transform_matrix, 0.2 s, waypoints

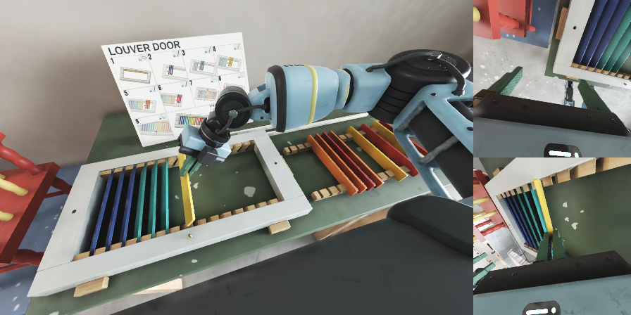R 463 40 917, -6 64 -77, 0 -77 -64, 5. L 341 351 1029, 0 0 -100, 0 -100 0, 110. Base. Camera 204 -21 1257, 61 -18 -77, -28 -96 0
right matrix: 0.998 0.003 -0.059 0.463 0.040 -0.769 0.638 0.040 -0.044 -0.639 -0.768 0.917; gripper: 0.005
left matrix: 1.000 0.001 0.000 0.341 0.001 -1.000 0.000 0.351 0.000 0.000 -1.000 1.029; gripper: 0.110
base: 0.000 0.000 0.000

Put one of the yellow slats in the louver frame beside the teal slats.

right matrix: 0.998 0.002 -0.059 0.464 0.039 -0.769 0.638 0.044 -0.044 -0.639 -0.768 0.912; gripper: 0.000
